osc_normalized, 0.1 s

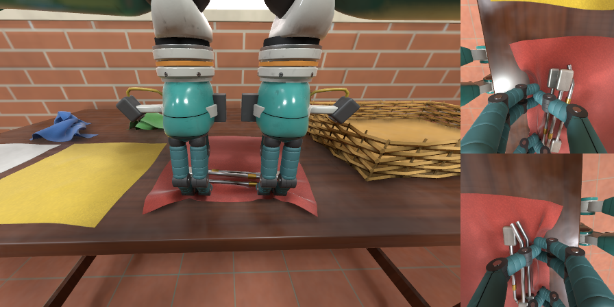R 379 -59 20, 0 0 -100, -100 4 0, 0, tips 0 -3 141, 12 3 144, -12 3 144. L 380 47 20, 0 0 -100, 100 -4 0, 0, tips 0 3 142, 12 -5 144, -12 -4 144. Base. Head 0 29. Camera 192 0 177, 88 0 -48, 0 -100 0

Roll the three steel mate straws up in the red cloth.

[0.012, 0.000, 0.028, 0.000, 0.000, 0.000, 1.00, 0.000, 0.006, 0.001, 0.000, 0.000, 0.000, 0.000, 0.000, 0.000, 0.014, 0.000, 0.027, 0.000, 0.000, 0.000, 1.00, 0.000, 0.000, 0.000, 0.000, 0.000, 0.000, 0.000, 0.000, 0.000, 0.000, 0.000, 0.000, 0.000, 0.000]
